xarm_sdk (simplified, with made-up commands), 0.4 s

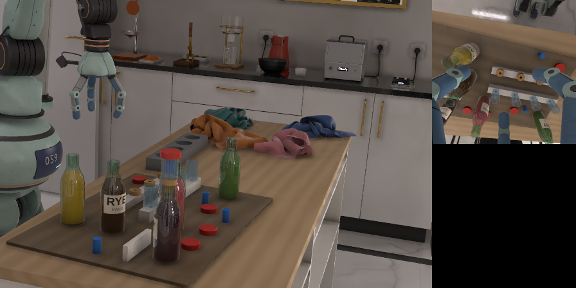R 346 -207 263, -1 1 -100, 37 93 1, 93, tips 0 -59 147, 45 26 147, -45 26 147. Base. Camera 1070 -1643 604, -26 93 -25, 96 29 6
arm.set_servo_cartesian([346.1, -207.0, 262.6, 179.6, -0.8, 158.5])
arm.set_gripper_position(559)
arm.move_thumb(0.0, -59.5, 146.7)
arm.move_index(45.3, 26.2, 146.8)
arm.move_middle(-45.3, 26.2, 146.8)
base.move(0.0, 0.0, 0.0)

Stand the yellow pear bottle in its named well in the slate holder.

arm.set_servo_cartesian([349.6, -293.6, 220.9, 180.5, -0.3, 146.6])
arm.set_gripper_position(446)
arm.move_thumb(0.0, -45.7, 146.7)
arm.move_index(38.4, 21.5, 146.8)
arm.move_middle(-38.4, 22.5, 146.8)
